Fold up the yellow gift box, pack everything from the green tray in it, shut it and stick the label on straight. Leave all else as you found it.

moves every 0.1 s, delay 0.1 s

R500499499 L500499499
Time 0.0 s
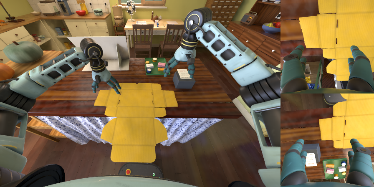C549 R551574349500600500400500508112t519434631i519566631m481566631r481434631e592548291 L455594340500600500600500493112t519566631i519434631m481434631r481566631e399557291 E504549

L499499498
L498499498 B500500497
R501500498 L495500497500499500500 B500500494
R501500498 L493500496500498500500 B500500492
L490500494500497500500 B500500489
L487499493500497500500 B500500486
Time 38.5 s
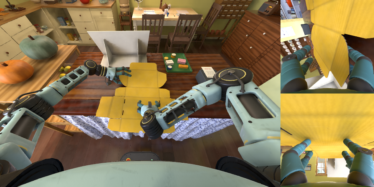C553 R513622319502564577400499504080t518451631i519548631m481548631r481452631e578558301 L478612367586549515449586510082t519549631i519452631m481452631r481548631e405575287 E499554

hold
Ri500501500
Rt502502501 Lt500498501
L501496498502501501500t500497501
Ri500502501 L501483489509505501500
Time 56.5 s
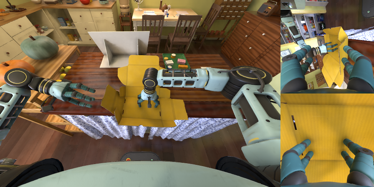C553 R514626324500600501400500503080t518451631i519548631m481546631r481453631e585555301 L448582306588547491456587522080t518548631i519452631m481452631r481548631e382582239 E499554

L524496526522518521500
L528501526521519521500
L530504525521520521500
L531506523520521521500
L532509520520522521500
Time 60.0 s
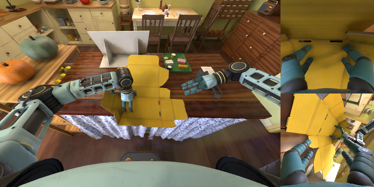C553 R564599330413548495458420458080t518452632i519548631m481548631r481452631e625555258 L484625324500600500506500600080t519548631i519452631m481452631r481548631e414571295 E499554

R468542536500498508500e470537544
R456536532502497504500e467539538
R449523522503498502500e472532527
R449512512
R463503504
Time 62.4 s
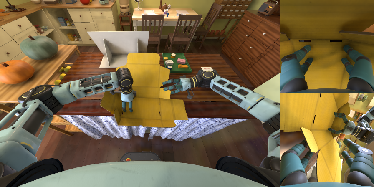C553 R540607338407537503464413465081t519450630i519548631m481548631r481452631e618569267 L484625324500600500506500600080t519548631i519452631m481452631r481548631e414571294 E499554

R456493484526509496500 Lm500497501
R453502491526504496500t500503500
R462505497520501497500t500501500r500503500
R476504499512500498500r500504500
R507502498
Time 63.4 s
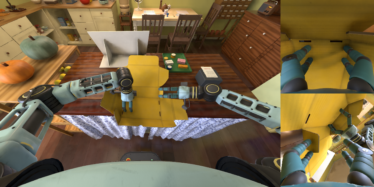C553 R537605329412536530453432444079t518452631i519548631m481548631r481452631e626562252 L484625324500600500506500600080t518548631i519452631m481452631r481548631e414571295 E499554

R519506472477506506500 Lm500496500
R513507467472508507500 Li500502500
R511508462469509508500
R510509460467509508500
R510509459466510508500 Lt500499500
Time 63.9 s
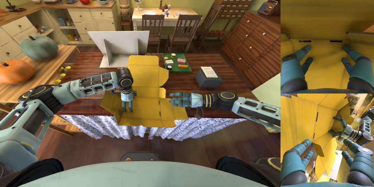C553 R548607316411538526456413477079t518452631i519548631m481548631r481452631e628552242 L485625324500600500506500600080t518548631i519452631m481452631r481548631e414571295 E499554

R511509458465510508500
R510510456464510509500
R507513452465510509500
R494513456471508508500e499498478
R474510469482505505500e500505493 Lt500500501
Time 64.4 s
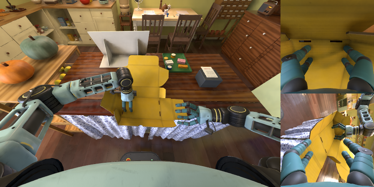C553 R552612297410538520469410530079t518452631i519548631m481548631r481452631e628545231 L485625324500600500506500600080t518548631i519452631m481452631r481548631e414571295 E499554

R462501487494500502500e501511507 Lr500499501
R466487505503495500500
R474476520504490500500 Lt500499501r500498501
R477472530499485501500
R473475533489483501500
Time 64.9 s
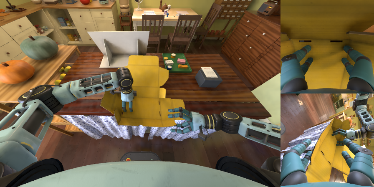C553 R540610292408537515472413541079t518452631i519548631m481548631r481452631e629548233 L485625324500600500506500600080t519548631i519452631m481452631r481548631e414571295 E499554

R465481531480485499500
R458489524474489498500 Lm500495500
R453499516472494497500r500503501 Lt500499500
R458505508477498498500
R473506503486501499500 L500512497i500502501
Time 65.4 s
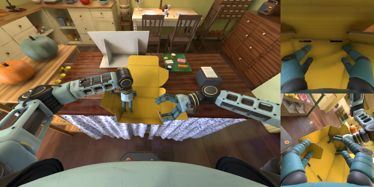C553 R525603303408537485461427557081t518450631i519548631m481548631r481452631e624559258 L484625324500600501506499600080t519548632i519452631m481452631r481548631e414571295 E499554

R488503501t501501500r500499500 Lr500499500
Rr500499500
R499500499500500500500
Lt500499500
hold
Rr500499499
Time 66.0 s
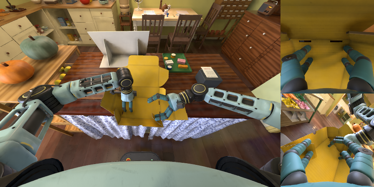C553 R519605304409536481461435566079t519452631i519548631m481548631r481452631e622562264 L485625324500600500506500600080t519548631i519452631m481452631r481548631e414571295 E499554

R513500500t499500500
R540501500
R563501499503500500500
R573502497508499499500
R568501493514497499500
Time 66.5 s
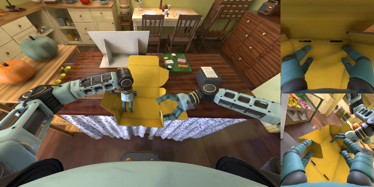C553 R533605304409536482461434564079t518453631i519548631m481548631r481451631e625559257 L485625324500600500506500600080t519548631i519452631m481452631r481548631e414571295 E499554

R556501490520496499500r500501501
R548502487525495499500
R545502485530494498500 Li500503501
R546504483533494497500 Lm500495500
R547508482534494497500e500483460
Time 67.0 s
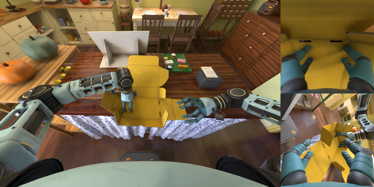C553 R557606299410543491457417536079t518452631i519548631m481548631r481452631e629551240 L485625324500600500506500600080t519548631i519452631m481452631r481548631e414571295 E499554

R540519484531495498500
R526537489522496499500
R506546496512498499500
R483539501505499499500
R473519503
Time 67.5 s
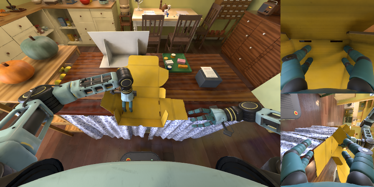C553 R569618294411546502454411502079t518452631i519548631m481548631r481452631e628548232 L484626324500600500506500600080t519548631i519452631m481452631r481548631e414571295 E499554

R476494503
R483472503500500500500
R486455505500500504500
R480446506500500509500
R469444505500500513500
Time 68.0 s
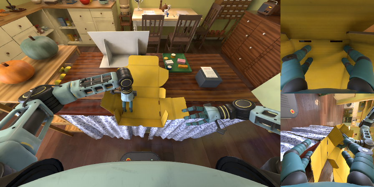C553 R560611296410544502456410501079t518452631i519548631m481548631r481452631e629548233 L484626324500600500506500600080t519548631i519452631m481452631r481548631e414571295 E499554

R457448504500500514500r500501500
R445457503500500512500
R437469503500499510500r500502500
R431482503r500502500
R429495503r500502500 Lt500498501
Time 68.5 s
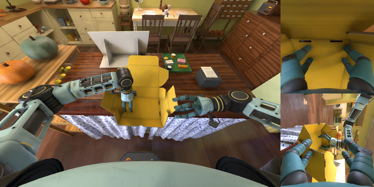C553 R539592298404529502471404501079t518452631i519548631m481548631r481451631e629548234 L484626324500600500506500600080t519548631i519452631m481452631r481548631e414571295 E499554

R429508503
R441513502 Lm500494500
R463510501
R492501500
R522490499r500501500 Li500503500m500495500r500499501
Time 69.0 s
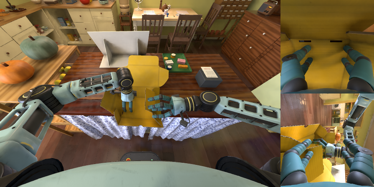C553 R516594299404528501472404501079t518452631i519548631m481548631r481453631e626557253 L485625324500600500506500600080t519548631i519452631m481452631r481548631e414571295 E499554

R543485498
R553487497r500498500
R554493497
R551499498 Lt500498500
R546503498500500500500r500498500e500491474 Lr500499500
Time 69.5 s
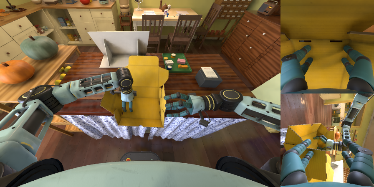C553 R535590298404528502472404501079t518452631i519548631m481548631r481453631e629550239 L485625324500600500506500600080t519548631i519452631m481452631r481548632e414571295 E499554

R541504498r500499500e500495479
R536504498500500499500
R533502498500499497500
R530494500503498493500 Li500503501
R527475502509497488500
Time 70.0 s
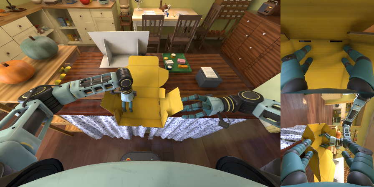C553 R552591297405530503470405500079t518452631i519548631m481548631r481452631e628547230 L485626324500600500506500600080t519548631i519452631m481452631r481548631e414571295 E499554

R519465507515494483500
R506468514519489479500
R492480522520484477500
R482491527520482476500
R476498529519481476500
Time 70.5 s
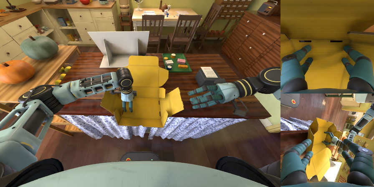C553 R557581302417555499447420473079t518452631i519548631m481548631r481452631e628545229 L485626324500600500506500600080t519548631i519452631m481452631r481548631e414571295 E499554

R473502528519480476500
R471504524519480477500
R469506518518479477500
R468509510517478477500
R466513500515476478500
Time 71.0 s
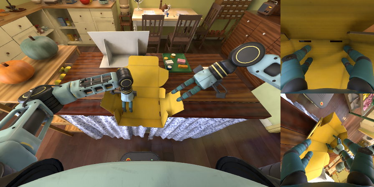C553 R545583312443582496439454436079t518452631i519548631m481548631r481452631e626551255 L485626324500600500506500600080t519548631i519452631m481452631r481548631e414571295 E499554

R463517489513474478500e475501551
R461520478511472479500
R460522471510472480500
R459523466509471480500
R459524465508471480500
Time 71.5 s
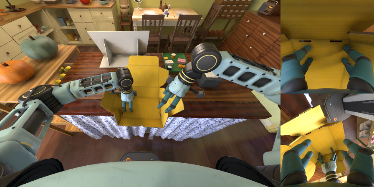C553 R530591305474596495461485409079t518452631i519548631m481548631r481452631e615552278 L485625324500600500506500600080t519548631i519452631m481452631r481548631e414571295 E499554

R459524464508471480500 Lm500495499
R465521469506476483500
R479512481504485490500
R491505492 Li500503501m500499500
Lm500503500
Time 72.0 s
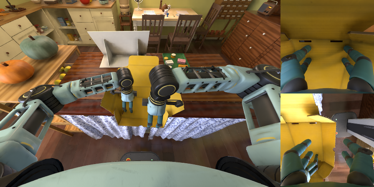C553 R516599293500600500494500400079t518452631i519548631m481548631r481452631e593552297 L485625324500600500506500600080t519549631i519452631m481448630r481549631e415571295 E499554

hold
R500500500500500500500
R500507500 Lm500502501
R500521500
R500534499e502513498
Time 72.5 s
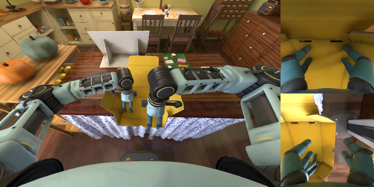C553 R516601293500600500494500400079t518452631i519548631m481548631r481452631e591552298 L485625324500600500506500600080t519549631i519452631m481450631r481549631e414571295 E499554

R501541499 Lm500502501r500498501
R501543499 Lt500497501
R501543499 Li500502502
R501535504498500500500 Lm500503501
R501520515493500501500 Lt500496500
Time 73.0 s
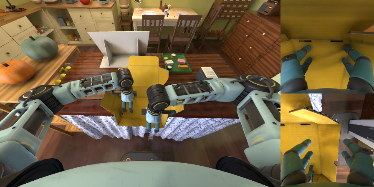C553 R516619293500600500494500400079t518452631i519548631m481548631r481452631e592560296 L485626324500600500506500600080t519549631i519452631m481451631r481549631e414571295 E499554

R501505524487500501500 Lm500503500
R501495528482500501500
R501493530481500501500 Lm500504500r500497500
R501493533483500501500 Lm500503500
R501498531487500501500 Li500501501
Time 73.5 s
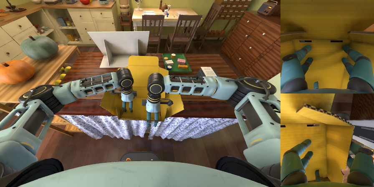C553 R517621303499597477495477403081t518452631i519550631m481550631r481452631e591562296 L485626324500600500506500600078t519547631i519453631m481452631r481549631e414571295 E499554

R501505521i500497501m500497501 Lt500499501
R500511512 L500502498t500505501i500495501m500496501r500502501
R500514505i500496501m500496501 L500481498t500506501i500494501m500495501r500503501
R500512503i500496501 L499460499500499499500t500506500i500492500m500494500r500504501
Ri500495501m500495501 L498442499500498498500i500496499r500503500
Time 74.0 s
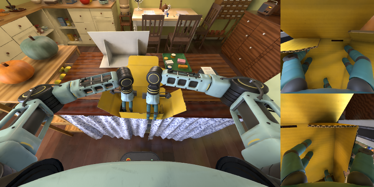C553 R517622310499595470495470405081t518453631i519551631m481551631r481453631e588563297 L485622323499600500506500600087t519551632i519449632m481449632r481551632e414571295 E499554

Rt500498500i500494501m500494501 L495441500498495497500i500499499
L490449501496491493500
Rt501497500i500493501m500493501r500497501 L486459501494486490500
Rt501496500 L482469500493483489500
Rm500493501 L479474500492480487500
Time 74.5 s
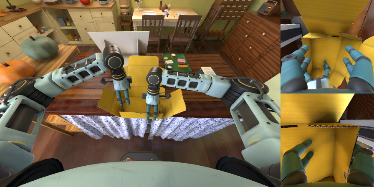C553 R517622310499596472495472404079t518454631i519550631m481550631r481454631e589563298 L481600323509600497493504600090t519553631i519447631m481447631r481553632e410564295 E499554

Rt501495500i500493501r500496501 L475475500491476484500
Rr500496500 L472475501490473482500
Rm500494501 L470477501488472481500
Rt500495500i500494500r500496500 L469481503487472481500
R501510501 L469487504485472482500
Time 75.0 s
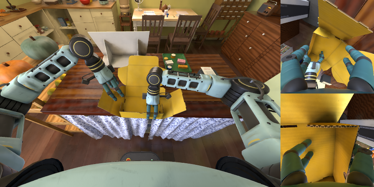C553 R517622310498596472495472404078t519453631i519547631m481548631r481453631e589563298 L470589323536593492460524589090t519553631i519447631m481447631r481553632e396563285 E499554

Rt500495500 L468492506484473482500e471497463
Ri500496501r500496501 L468498508482474482500
Rt500494500i500497501m500496501 L468503510481475482500
Rr500495501 L468508511479476482500
Ri500498500r500495500 L468512513478476482500
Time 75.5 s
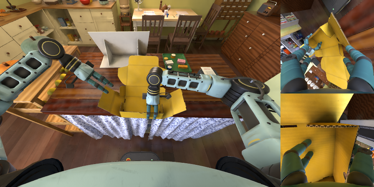C553 R517622310499596473495473404077t519453631i519546631m481547631r481453631e589563298 L457586325564576490441557557091t519553631i519447631m481447631r481553632e384563270 E499554

Rm500497500 L467515514478477482500
Rt500494499 L466519517482478480500
Rt500493499i500498501 L463525522489480478500
L464531527500485478500
Ri500499501m500498500r500494500 L470534532514492480500
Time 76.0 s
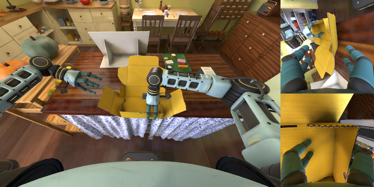C553 R517622310498596473495473404078t519453631i519547631m481547631r481453631e589563298 L442593332586550498451585519091t519553631i519447631m481447631r481553632e380564260 E499554

L477535534526498484500
L483535534532501487500e517529517
Re497502501 L490536531534504489500
Rt500492499 L501536528533506492500
Rm500499501 L509532522527507494500e534531528
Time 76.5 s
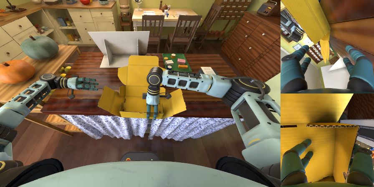C553 R517622310498596473494473404079t519453631i519548631m481547631r481453631e589563298 L432607346596525512472581552091t519553631i519447631m481447631r481553632e385576265 E499554

Rr500493500 L511521513516505497500e524521518
Ri500498500
Rt500491499 L504503503502500501500
R501510501496500500500i500498500
Rr500492500
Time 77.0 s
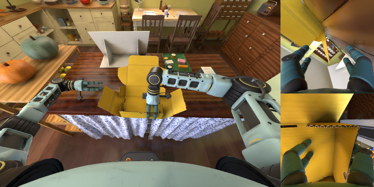C553 R517622310498596473494473404079t519453631i519548631m481549631r481453631e589563298 L435613350598519512478570568091t519553631i519447631m481447631r481553632e394584272 E499554

hold
Rt500491499
R501510501
Rt500490499m500497500
Rr500491499
Ri500499500
L501501503
hold
Rr500491499
L502501502
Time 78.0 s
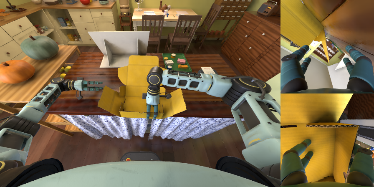C553 R517622310498596473494473404079t519453631i519548631m481547631r481453631e589563298 L435613351597519512478570568091t519553631i519447631m481447631r481553632e394583272 E499554

Rm500499500 L514497501497500500500
Rt500490499r500490499 L528494501495501499500
L538494501495501499500
Rt499489499 L541497501496501499500
L543498500498504500500
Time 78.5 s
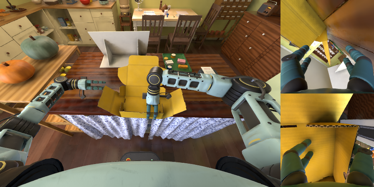C553 R517622310498596473494473404079t519452631i519548631m481548631r481453631e589563298 L443612350598519510479573566091t519553631i519447631m481447631r481553632e394584271 E499554

L544498501499509499500
Rr500490499 L547497502500514497500e525503527
L549498504500518494500
Rr500490499 L549499505501519493500
Ri500500499 L547500504501519493500
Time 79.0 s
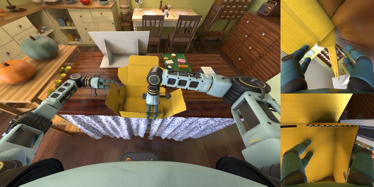C553 R517622310499596473494473404079t519452631i519548631m481548631r481452631e589563298 L462610350599515495492574567091t519553631i519447631m481447631r481553632e403587278 E499554

Ri500500499m500499501 L540498500500513495500
Ri500500499 L531496495500507498500
Ri500500501r500489499 L519492490
Ri500500501m500499500 L511490486500500501500
L506489484500500503500e477502484
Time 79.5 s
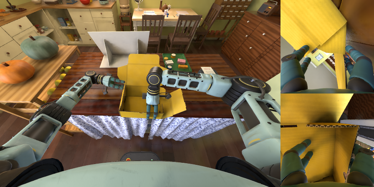C553 R517622310499596473494473404080t518452631i519548630m481549631r481452631e589562298 L478609348597508478509574567090t519553631i519447631m481447631r481553631e415587287 E499554

L504490482500500504500t500498500i500504500m500504500r500497500e475499483
Rt500490498 L503491481500500505500t500494501i500510501m500510501r500491501
L502493480500499505500t500489501i500516501m500515501r500485501
Ri500499500 L503496485502495505500t500492501i500511501m500510501r500490501
L505500490505490506500t500492500i500506500r500494500
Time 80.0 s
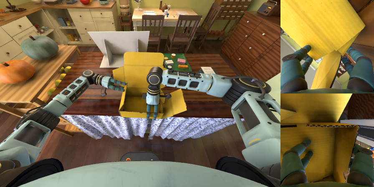C553 R517622310498596473494473404081t518451631i519549631m481548631r481452631e589563298 L479604340597514478504574568082t518552631i519454632m481454632r481546632e405587279 E499554

L506502494507487506500t500494500i500501500m500500499r500500499
L507503495508485506500t500495500i500498500m500497499r500503499
Rt500492499i500498500m500498500 L507505496508485506500t500498500i500496500m500496499r500504499
L507507496509485506500i500496500m500496500r500505500
L508511497509486506500t501499500i500496500m500496500
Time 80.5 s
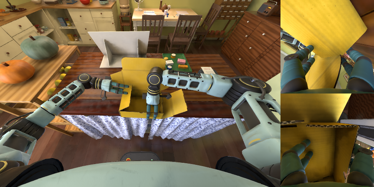C553 R517622310498596473494473404082t518450631i519548631m481548631r481452631e589563298 L481605337597525498485566574076t518549631i519458632m481457631r481543632e395587269 E499554

Rt500493500 L509514496510487506500r500503500
Ri500499501 L510518496512493507500i500498500r500502500
Rt500494500 L509519495513498508500m500498500e496499495
Rm500499500 L504516496510496507500t500499501i500498500m500498500r500502500
L499510498505489506500t500501501i500495500m500495500r500504500
